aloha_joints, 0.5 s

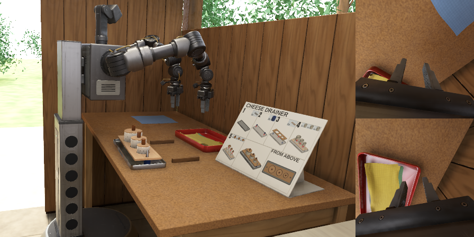R joints 110 12 -126 79 -59 22 -140, 625 -150 150, 7 4 -100, 87 48 8, 36. L joints 109 1 -113 94 -69 13 120, 522 36 150, 8 4 -100, 87 48 9, 39. Torso joints 714. Base. Camera -362 -1740 458, 45 87 -19, 89 -44 6
[1.903, 0.024, -1.970, 1.636, -1.203, 0.229, 2.098, 0.36, 1.922, 0.205, -2.191, 1.379, -1.022, 0.386, -2.442, 0.33, 0.714, 0.000, 0.000, 0.000]

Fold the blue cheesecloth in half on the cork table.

[1.903, 0.025, -1.969, 1.640, -1.204, 0.227, 2.100, 0.36, 1.924, 0.208, -2.189, 1.386, -1.022, 0.382, -2.439, 0.33, 0.714, 0.005, 0.001, 0.268]
